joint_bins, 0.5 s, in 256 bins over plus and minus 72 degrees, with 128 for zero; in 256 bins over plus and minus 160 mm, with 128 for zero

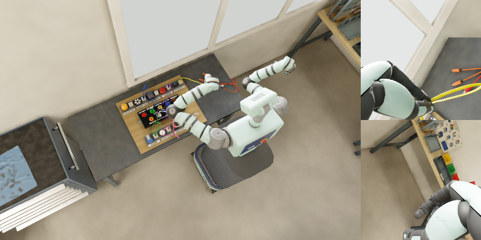R joints 68 5 65 133 -36 -122 8, 270 -520 1059, -25 -4 -97, 17 -99 0, 11, tips 13 23 104, 13 55 105, 5 37 62. L joints 81 49 -46 124 102 -116 101, 449 60 1082, 1 0 -100, -93 36 -1, 0, tips 13 -34 105, 14 -42 105, 5 -38 53. Torso joints 243. Base. Camera -154 722 2694, 26 -22 -94, -47 -88 7

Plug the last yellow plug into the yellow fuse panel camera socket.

128 128 128 128 128 128 128 33 128 128 128 128 128 128 128 128 128 134 127 125 130 132 126 137 1 128 128 128 128 128 128 128 128 128 128 128 128 128
